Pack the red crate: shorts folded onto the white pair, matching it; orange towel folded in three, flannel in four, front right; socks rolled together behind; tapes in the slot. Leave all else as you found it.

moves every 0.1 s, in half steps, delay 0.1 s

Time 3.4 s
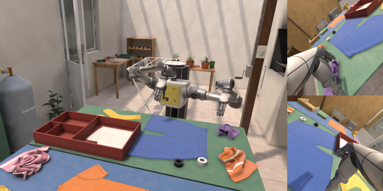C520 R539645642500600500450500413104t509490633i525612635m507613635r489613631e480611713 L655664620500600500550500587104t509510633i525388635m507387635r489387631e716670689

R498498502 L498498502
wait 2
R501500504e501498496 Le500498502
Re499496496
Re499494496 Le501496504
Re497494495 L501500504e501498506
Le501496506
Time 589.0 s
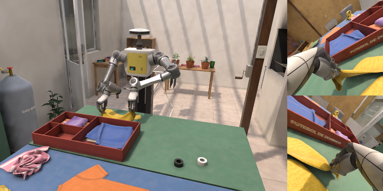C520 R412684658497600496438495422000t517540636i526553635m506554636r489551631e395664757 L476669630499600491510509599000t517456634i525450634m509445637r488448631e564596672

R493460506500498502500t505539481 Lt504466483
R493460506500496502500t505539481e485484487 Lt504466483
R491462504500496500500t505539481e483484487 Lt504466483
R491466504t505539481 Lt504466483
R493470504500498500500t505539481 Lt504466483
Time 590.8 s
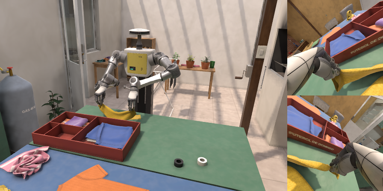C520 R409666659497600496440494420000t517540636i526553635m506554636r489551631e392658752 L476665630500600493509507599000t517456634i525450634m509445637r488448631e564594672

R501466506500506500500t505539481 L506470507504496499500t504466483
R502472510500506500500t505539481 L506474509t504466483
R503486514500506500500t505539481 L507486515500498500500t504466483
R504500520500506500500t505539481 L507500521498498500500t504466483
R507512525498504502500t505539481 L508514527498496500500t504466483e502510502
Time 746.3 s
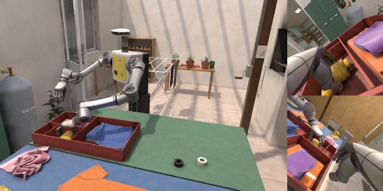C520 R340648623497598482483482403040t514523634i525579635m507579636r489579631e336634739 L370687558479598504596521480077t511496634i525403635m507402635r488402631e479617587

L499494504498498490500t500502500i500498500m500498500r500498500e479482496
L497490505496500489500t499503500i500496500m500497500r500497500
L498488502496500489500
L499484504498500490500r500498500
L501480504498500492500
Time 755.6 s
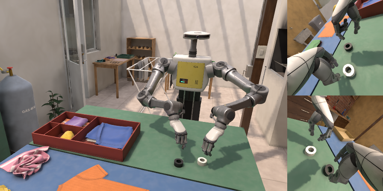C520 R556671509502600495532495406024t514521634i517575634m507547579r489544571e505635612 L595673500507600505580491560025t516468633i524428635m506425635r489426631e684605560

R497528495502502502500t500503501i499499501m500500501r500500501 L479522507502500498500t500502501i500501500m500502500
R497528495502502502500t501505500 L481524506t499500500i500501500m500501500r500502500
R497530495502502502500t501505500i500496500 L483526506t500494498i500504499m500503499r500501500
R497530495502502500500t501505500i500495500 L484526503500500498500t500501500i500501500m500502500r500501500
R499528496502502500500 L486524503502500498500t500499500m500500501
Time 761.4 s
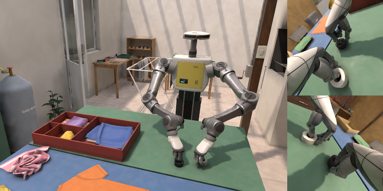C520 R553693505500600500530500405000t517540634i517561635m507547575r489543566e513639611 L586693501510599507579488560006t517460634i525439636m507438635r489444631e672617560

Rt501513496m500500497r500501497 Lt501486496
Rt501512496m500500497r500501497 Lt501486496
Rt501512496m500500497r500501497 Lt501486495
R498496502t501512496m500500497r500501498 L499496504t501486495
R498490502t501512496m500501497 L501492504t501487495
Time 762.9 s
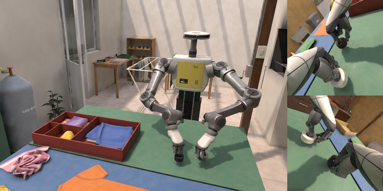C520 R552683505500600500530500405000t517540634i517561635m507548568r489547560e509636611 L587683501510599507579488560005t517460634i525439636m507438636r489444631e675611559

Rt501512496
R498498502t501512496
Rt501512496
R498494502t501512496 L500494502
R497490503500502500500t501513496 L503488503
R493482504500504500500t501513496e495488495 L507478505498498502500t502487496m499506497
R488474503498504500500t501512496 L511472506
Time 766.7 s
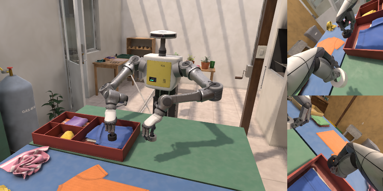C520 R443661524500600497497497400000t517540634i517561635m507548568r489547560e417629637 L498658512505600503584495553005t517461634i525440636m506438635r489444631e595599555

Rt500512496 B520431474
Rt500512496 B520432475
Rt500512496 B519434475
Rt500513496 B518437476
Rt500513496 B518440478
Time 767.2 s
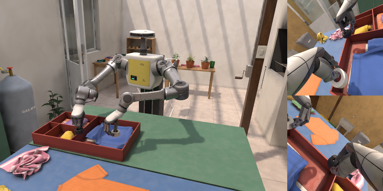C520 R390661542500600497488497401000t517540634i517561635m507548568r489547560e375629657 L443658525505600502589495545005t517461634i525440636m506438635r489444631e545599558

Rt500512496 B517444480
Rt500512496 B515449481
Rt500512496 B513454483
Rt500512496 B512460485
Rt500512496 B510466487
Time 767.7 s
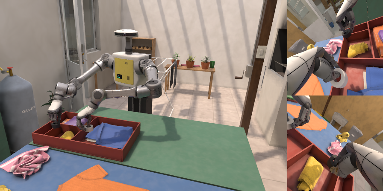C520 R351661559500600497481497402000t517540634i517561635m507548568r489547560e346629673 L403658538505600502592495538005t517461634i525440636m506438635r489444631e509599563

Rt500512496 L504498501 B508473489
Rt500513496 B506480493
Rt500513496 B504487496
Rt500512496
Rt500512495
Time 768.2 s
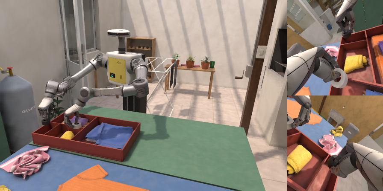C520 R335661567500600497478497402000t517540634i517561635m507548568r489547560e336629680 L387658545505600501593495536005t517461634i525440636m506438635r489444631e496599566

Rt500512495
Rt500512496
Rt500512496
Rt500512496
Rt500513496
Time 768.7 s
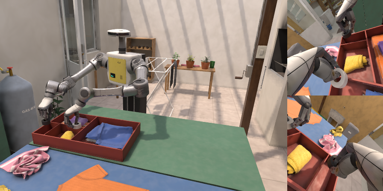C520 R336661567499600497478497402000t517540634i517561635m507548568r489547560e336629680 L387658544505600502593495536005t517461634i525440636m506438635r489444631e496599566

Rt500513496
Rt500512496
Rt500512496
Rt500512496
R498500500t500512496
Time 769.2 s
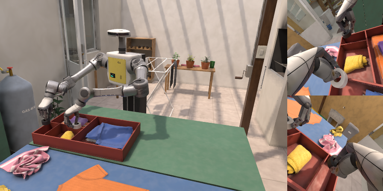C520 R336660567499600497478497402000t517540634i517561635m507548568r489547560e336629680 L387658544505600502593495536005t517461634i525440636m506438635r489444631e497599566

R495504497t500512496
R494508493500502500500t500512496
R492512491500504500500t500512496
R492516490498504500500t500512496
R489520488498504500500t500512496
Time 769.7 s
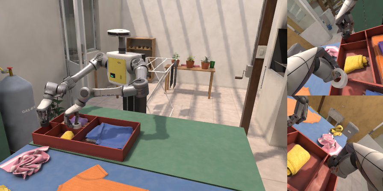C520 R334664564499600497476497403000t517540634i517561635m507548568r489547560e338629678 L387658544505600502593495536005t517461634i525440636m506438635r489444631e497599566

R490522490t500512496
R492522493500502500500t500512496 Lt501487496i498510496m500505498
R497522495498502500500t500512496
R497524497498502500500t500512496
R496526501500502500500t500512496 Lt502486496m500504498
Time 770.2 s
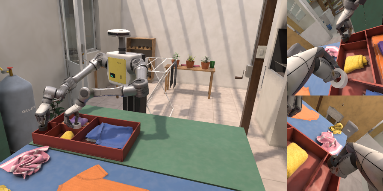C520 R332671561499600497474497403000t517540634i517561635m507548568r489547560e341631676 L387658544505600502593495536005t517461634i525440636m507439635r489444631e497599566

R496528501500502500500t500512496
R498524500t500512496
R500520502t500512496
R501516504t500512496
R500512502498502500500t500512496
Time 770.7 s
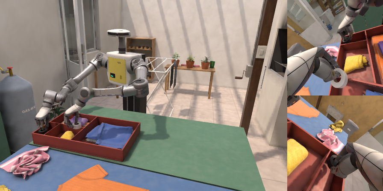C520 R332677561499600497473497404000t517540634i517561635m507548568r489547560e343633675 L387658544505600502593495536005t517461635i525440636m507438635r489444631e497599566

Rt500512496
R501500504t500512496
Rt500512496
Rt500512496
Rt500512496
Rt500512496
R499496504t500512496
R497496505t500512496
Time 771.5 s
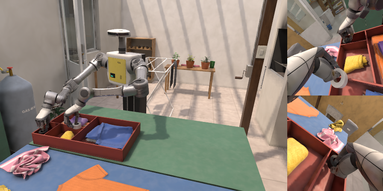C520 R332678561499600496472496404000t517540634i517561635m507548568r489547560e343634676 L387658544505600502593495536005t517461635i525440636m507438635r489444631e497599566

Rt500512496
Rt500512496
R501498504t500512496
Rt500512496
Rt500512496
R500500502t500512496
R502502502t500512496
R502504502t500512496
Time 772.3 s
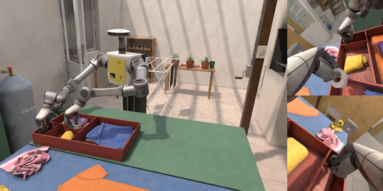C520 R332679561499600496472496404000t517540634i517561635m507548568r489547560e344634676 L387658544505600502593495536005t517461635i525440636m507438635r489444631e497599566

R502504502500500502500t500512496
R504506499t500512496
R504508499t500512496
R502508502t500512496
R501508504t500512496
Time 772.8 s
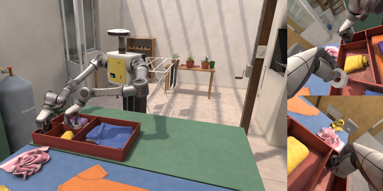C520 R332681560498600497472496404000t517540634i517561635m507548568r489547560e345634675 L387658544505600502593495536005t517461635i525440636m507438635r489444631e497599566

R501508504t500512496
R501508504t500512496
R501508504t500512496
R499510504t500512496
R499508504t500512496
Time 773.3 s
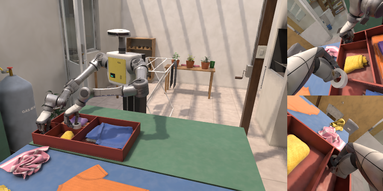C520 R333684560498600497473496404000t517540634i517561635m507548568r489547560e346635675 L387658544505600502593495536005t517461635i525440636m507438635r489444631e497599566

R500508502t500512496
R500508502t500512496
R501508504t500512496
R501508504t500512496
R501508504t500512496
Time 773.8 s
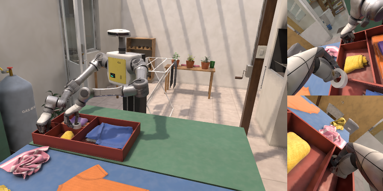C520 R332687560499600497473496404000t517540634i517561635m507548568r489547560e347636675 L387658544505600502593495536005t517461635i525440636m507438635r489444631e497599566

R499508504t500512496
R500508502t500512496
R500508502t500512496
R501506504t500512496
Rt500512496
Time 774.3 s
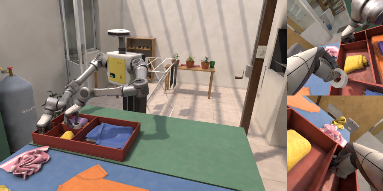C520 R332690560499600497473496404000t517540634i517561635m507548568r489547560e348637675 L387658544505600502593495536005t517461635i525440636m507438635r489444631e497599566

R501500504t500512496
Rt500512496
Rt500512496
Rt500512496
Rt500512496
Rt500507498i501493498
R501498504t500501500i500499500
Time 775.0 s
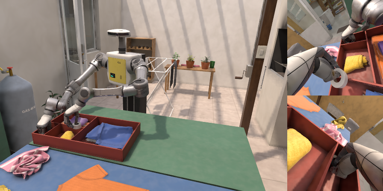C520 R332690560499600497473496404000t517540634i517561635m507548568r489547560e348637675 L387658544505600502593495536005t517461635i525440636m507438635r489444631e497599566

R501500504t500499500i500501500
hold
Rt500499500
Ri500501500
Rt499496500i499504500
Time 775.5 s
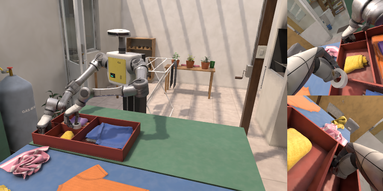C520 R332691560498600497473496404002t516538634i517563635m507548568r489547560e348637675 L387658544505600502593495536005t517461635i525440636m507438635r489444631e496599566

Rt499495500i499506500m500498504r500498505
Rm500499508
Rm500500506r500499506
Rm500500503r500499506
R498496502m499500502r500499505
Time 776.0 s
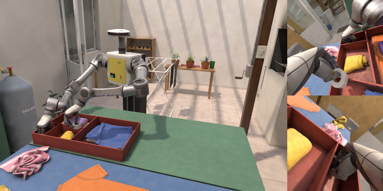C520 R332691560498600497473496404009t516533634i516569635m507547575r489545567e348637675 L387658544505600502593495536005t517461635i525440636m507438635r489444631e496599566

R498492502m499500502
R501486504m500500502
R501480504m500500502r500500501
R501476504502500498500m500500502
R500472502m500500502
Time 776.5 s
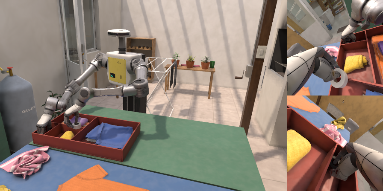C520 R332688560499600497472496404009t516533634i516569635m507547577r489544571e347636675 L387658544505600502593495536005t517461635i525440636m507438635r489444631e496599566

R500468502m500500502
R499468504
R499468504
R499470506e489482496
R501470504
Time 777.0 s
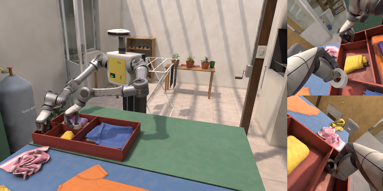C520 R332680560499600497472497404009t516533634i516569635m507547580r489544571e344633675 L387658544505600502593495536005t517461635i525440636m507438635r489444631e497599566

R501468504
R499468506
R499470506
R500472508
R500472510500498500500
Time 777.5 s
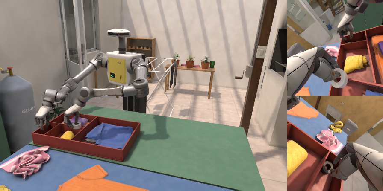C520 R332673561499600497472497404009t516533634i516569635m507547580r489544571e341631675 L387658544505600502593495536005t517461635i525440636m507438635r489444631e497599566

R497474513500496500500
R495474515500496500500
R494476520500496500500
R496478519500496500500
R496484517500496500500
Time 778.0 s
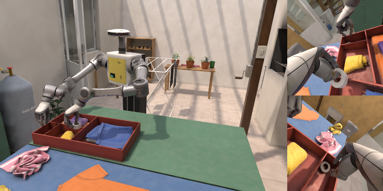C520 R331666564499600497476497403009t516533634i516569635m507547580r489544571e338630679 L387658544505600502593495536005t517461635i525440636m507438635r489444631e497599566

R495488513500496500500
R498492511
R499494506
hold
hold
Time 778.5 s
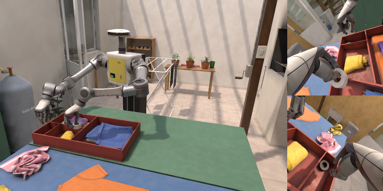C520 R330664566499600497478497403009t516533634i516569635m507547580r489544571e336629680 L387658544505600502593495536005t517461635i525440636m507438635r489444631e497599566

hold
R494496509500498498500t500499500i500501500 L497498505500498500500
R487494515t500498500i500502500 L491498508
R478490523498496500500t500497500 L486498511500496500500
R473488528498494500500 L481496514500492500500
R465486536498494500500t500497500i500503500 L475498518500490500500
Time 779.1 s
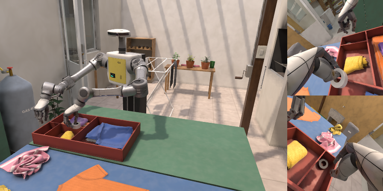C520 R327663569499600496480496402012t515530634i517571635m507547580r489544571e333629684 L385658546505600502592495538005t517461635i525440636m507438635r489444631e494600566

R462484541498492500500i500502500 L471498518498490500500
R460484543500492500500t499496500i499505500 L470500521498488500500
R460484541500492498500t500499500i500502500 L470500521500488500500
R462484541498492498500t500496500i500504500 L466500522500488500500
R464484541498492500500t500498500i500501500 L466500522500488500500
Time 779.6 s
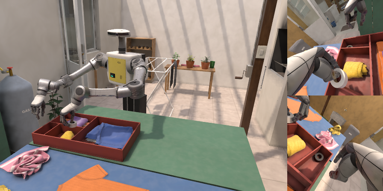C520 R317659579500600495487495401018t515527634i517575635m507547580r489544571e325628695 L377658550505600503588495548005t517461635i525440636m507438635r489444631e486603567

R466486542498492500500t499495500i499504500 L466500522500486500500
R466486542498494500500t500498500i500501500 L464500522498486500500
R468486540500494498500t499496500i500504500 L464502522498486500500
R470488539500492498500t500499500i500501500 L462502524500486500500
R468490542498492500500t500496500i500504500 L458502525500486500500e446506514
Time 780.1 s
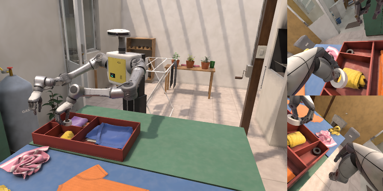C520 R307656590500600493494493400025t514522634i516579636m507547580r489544571e320626705 L367659555504600503581495559005t517461635i525440636m507438635r489444631e474607570

R468490542498492500500t500499500i500501500 L456500526498484500500e442502515
R470488541500492500500t499496500i500504500e482482530 L451500529498482500500
R470488543500492500500t500499500i500501500 L447502530500482500500
R472488543498490498500t500496500i500504500 L445502530500480500500
R474490540498490498500t500499500i500501500 L445504530498480500500
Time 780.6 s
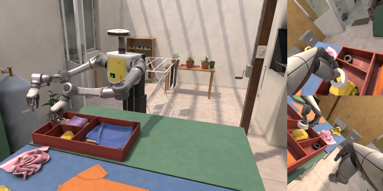C520 R298654601500600492501492400030t513519634i516583636m507547580r489544571e315622715 L353660562504600504570494571005t517461635i525440636m507438635r489444631e458608575

R474490540498492500500t499496500i500504500 L445506530498480500500
R476490540498492500500t500499500i500501500 L447506530500480502500
R480492539500492498500t499496500i500504500 L454508526498482502500
R483490536500492498500t500499500i500501500 L460508523498484500500
R487490534500494500500t499496500i500504500 L467512519498486500500
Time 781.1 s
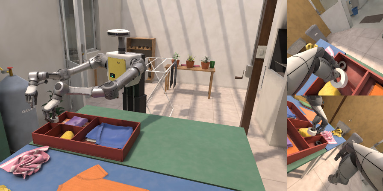C520 R291652611502599489509489401036t513514634i516587636m507547580r489544571e313620724 L339663570503600504556495582005t517461635i525440636m507438635r489444631e441611585

R490490531500494500500t500498500i500502500 L473518516498488500500
R492488528500494500500t499495500i500505500 L482534512500488500500e464510532
R495488526500494500500t500498500i500502500 L488546509500490502500
R498492521502494500500t499496500i500504500 L493546506498494502500
R499494516502494500500t499494500i500506500 L501540504
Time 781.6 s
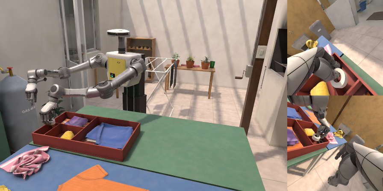C520 R288650619502599489515489402043t512510634i516592636m507547580r489544571e311618730 L332672573503600505547494588006t517461635i525440636m507438635r489444631e433614592

R502496510t499491500i500510500 L502528502
R504496507500498500500t499491500i500509500 L504520499
L504510501
R502498502
hold
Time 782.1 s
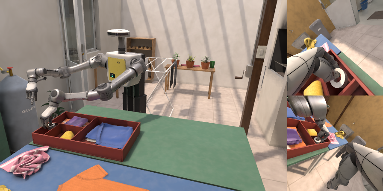C520 R288649621502599490518489402060t510499634i516604636m507547580r489544571e311618731 L332678573503600504547495588006t517461635i525440636m507438635r489444631e433617594

hold
hold
hold
R504496499
R506496499
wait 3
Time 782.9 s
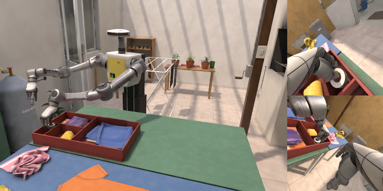C520 R288649621503599490518489402060t510499634i516604636m507547580r489544571e311618730 L332678573502600504547495588006t517461635i525440636m507438635r489444631e433617593

hold
L504500499t503485495m499504499
L506502499502500500500
L506502499
L506504499
L508506498
L508506500
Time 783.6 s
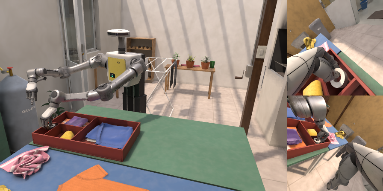C520 R288649621503599490518489402060t510499634i516604636m507547580r489544571e311618730 L333680573503600505547494588005t517461635i525440636m506438636r489444631e434618593

L506506501500498500500
L504508499
L502508500
L502508502
L504508501
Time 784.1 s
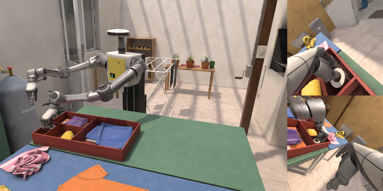C520 R288649621503599490518489402060t510499634i516604636m507547580r489544571e311618730 L333682573503600505546494589005t517461635i525440636m506438636r489444631e434619594

L504508501
L504508501
L504508501
L502508502
L502508502
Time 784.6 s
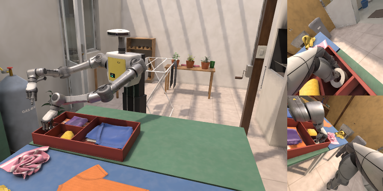C520 R288649621502599490518489402060t510499634i516604636m507547580r489544571e311618730 L333685573503600505546494589005t517461635i525440636m506438636r489444631e433621595

L504506501
L504506501
L504508501
L504508501
L502508502
